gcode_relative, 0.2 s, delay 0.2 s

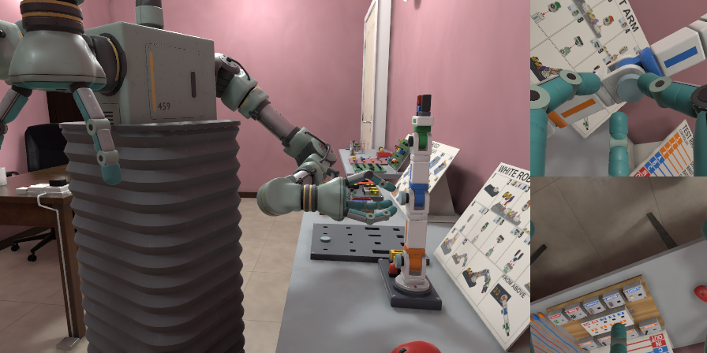R 330 -381 349, 0 0 -100, 49 87 0, 142, tips 0 -82 147, 71 41 147, -71 41 147. L 553 161 216, 90 44 -1, 1 0 100, 37, tips 0 27 146, 23 -13 146, -23 -13 146. Base. Camera 763 -602 413, -56 81 -18, 82 57 -2

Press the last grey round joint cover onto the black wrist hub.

T1 G91 G1 X-0.1 Y0.4 Z0.2
T2 G91 G1 X-32.8 Y28.8 Z-21.4 A-5.8 B11.7 C-0.7 S39.9
